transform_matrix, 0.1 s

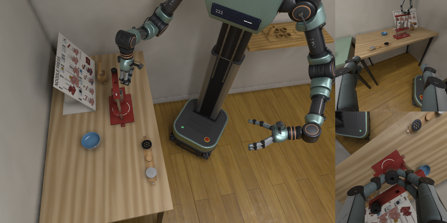R 496 -354 281, 13 1 -99, 98 18 13, 20, tips 0 -19 145, 12 19 146, -12 18 147. L 445 301 254, 29 -86 -41, -96 -27 -11, 126, tips 0 75 145, 12 -74 147, -12 -74 147. Base. Camera 1066 151 1152, -49 -23 -84, -49 87 5
right matrix: -0.178 0.976 0.128 0.496 0.984 0.179 0.007 -0.354 -0.016 0.127 -0.992 0.281; gripper: 0.020; thumb: 0.000 -0.019 0.145; index: 0.012 0.019 0.146; middle: -0.012 0.018 0.147
left matrix: 0.014 -0.956 0.292 0.445 -0.428 -0.270 -0.863 0.301 0.904 -0.113 -0.413 0.254; gripper: 0.126; thumb: 0.000 0.075 0.145; index: 0.012 -0.074 0.147; middle: -0.012 -0.074 0.147
base: 0.000 0.000 0.000

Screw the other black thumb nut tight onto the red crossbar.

right matrix: -0.338 0.933 0.120 0.518 0.940 0.340 0.002 -0.355 -0.039 0.113 -0.993 0.294; gripper: 0.005; thumb: 0.000 -0.006 0.139; index: 0.012 0.010 0.143; middle: -0.012 0.005 0.143
left matrix: 0.015 -0.956 0.292 0.445 -0.429 -0.270 -0.862 0.301 0.903 -0.112 -0.414 0.254
